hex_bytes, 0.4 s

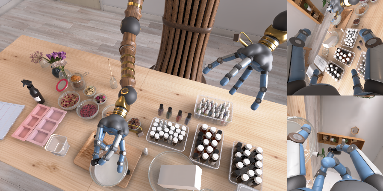R -171 729 254, -34 17 -93, -62 -78 9, 65, tips 0 -110 179, 18 0 180, 0 -25 113, -17 -1 180. L 316 574 473, -60 65 -47, -62 -1 78, 195, tips 0 110 179, 110 0 179, 0 -110 179, -110 0 179. Camera 921, -1 80 60, 100 1 0

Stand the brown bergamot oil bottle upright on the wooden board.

8228017F97F77FA71BABD800800800800800800800800800800800800800800800800800800000800800800800800800800800800800800800
